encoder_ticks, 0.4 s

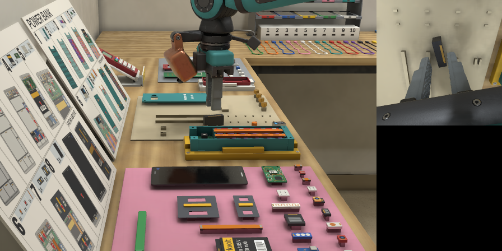R joints 26 20 83 0 77 -53, 774 -342 875, 0 0 -100, -46 89 0, 24. Camera 605 818 1208, 18 -93 -31, -98 -19 1
2340,2272,2998,2049,2919,1443,24

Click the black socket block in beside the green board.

2339,2274,3019,2049,2895,1444,24
